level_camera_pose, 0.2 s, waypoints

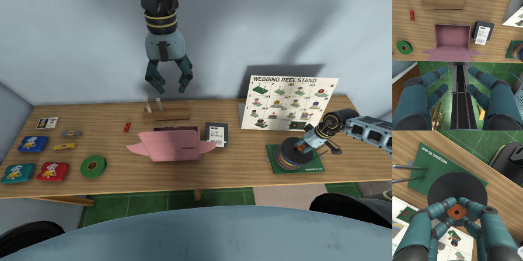R 469 651 286, 1 100 1, -85 1 -53, 2, tips 20 -10 129, 19 8 131, -19 7 131, -19 -9 131. L -66 307 317, 1 99 -12, 100 0 6, 36, tips 18 26 131, 19 -26 131, -19 -26 131, -19 26 131. Base. Camera 1603, 0 87 50, 100 0 0
R617663321501600501415501447002t500500500i500500500m500500500r500500500 L484577329501599488600500506036t500500500i500500500m500500500r500500500 B500500500

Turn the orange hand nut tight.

R618662322501600501405501468000t499511495i500475486m500475485r500525486 Lm500499500r500501500
